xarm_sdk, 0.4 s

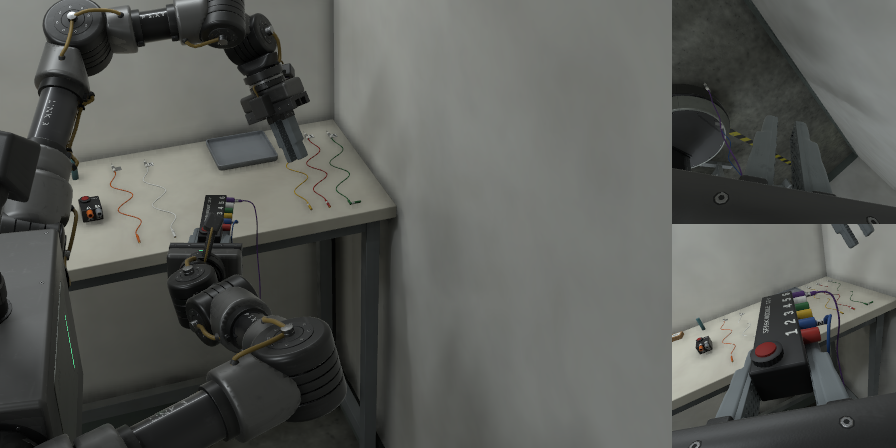R 345 360 180, 17 97 -17, 99 -17 -2, 36. L 504 520 227, 30 -43 -85, 66 -55 51, 13. Camera 299 -1111 1175, 14 82 -55, 99 -17 -1
right.set_servo_cartesian([344.8, 360.3, 179.7, -174.8, -80.0, 75.0])
right.set_gripper_position(275)
left.set_servo_cartesian([504.5, 519.9, 227.2, 148.8, 6.9, 45.7])
left.set_gripper_position(104)

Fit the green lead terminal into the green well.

right.set_servo_cartesian([345.0, 360.4, 179.9, -174.8, -80.1, 75.0])
right.set_gripper_position(0)
left.set_servo_cartesian([557.9, 602.1, 161.4, 152.6, -19.8, 35.2])
